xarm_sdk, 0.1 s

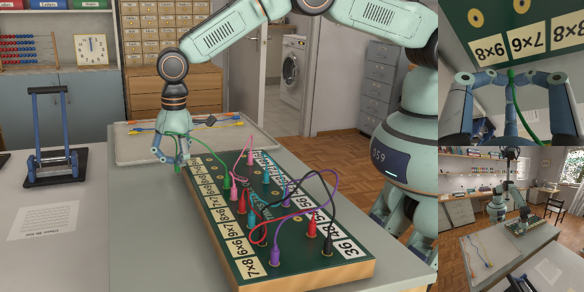R 648 -82 48, 1 -1 -100, 69 72 0, 9, tips 0 -13 131, 12 7 131, -9 5 131. Base. Camera 768 777 436, -24 -90 -37, -96 26 0
arm.set_servo_cartesian([647.7, -82.2, 47.5, -179.9, 0.7, 136.0])
arm.set_gripper_position(53)
arm.move_thumb(0.0, -13.2, 131.4)
arm.move_index(11.6, 6.6, 130.8)
arm.move_middle(-9.5, 5.0, 131.1)
base.move(0.0, 0.0, 0.0)

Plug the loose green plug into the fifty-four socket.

arm.set_servo_cartesian([665.4, -89.0, 55.8, -179.8, 0.5, 145.5])
arm.set_gripper_position(0)
arm.move_thumb(0.0, -9.2, 129.4)
arm.move_index(8.0, 5.2, 129.3)
arm.move_middle(-4.5, 2.0, 128.2)
